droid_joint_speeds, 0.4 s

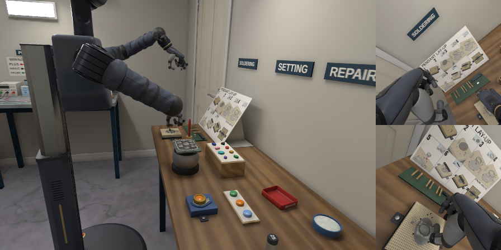R joints 60 -4 -90 84 22 -96 98, 489 122 55, 2 -1 -100, 98 -21 2, 14, tips 17 26 106, 18 67 108, 7 43 74, -9 40 66, -21 39 59. L joints 100 55 -75 112 79 -81 43, 529 201 373, 0 0 -100, -96 26 0, 19, tips 17 -23 106, 17 -70 107, 6 -43 74, -10 -40 66, -21 -39 60. Torso joints 785. Base. Camera 41 -1014 464, 40 86 -31, 91 -41 3

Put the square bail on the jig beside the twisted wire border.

[0.16, 0.28, 0.00, -0.14, -0.01, 0.35, -0.16, 0.88, 0.000, 0.000, -0.002, -0.001, -0.008, -0.003, 0.000, 0.000, 0.000, 0.000, 0.000, 0.000, 0.000, 0.000, 0.000, 0.01, 0.01, 0.01, 0.00, 0.01, 0.00, 0.00, 0.81, 0.000, 0.000, 0.000, 0.000, 0.000, 0.000, 0.000, 0.000, 0.000, 0.000, 0.000, 0.000, 0.000, 0.000, 0.000, -0.003, 0.000, 0.000, 0.000]
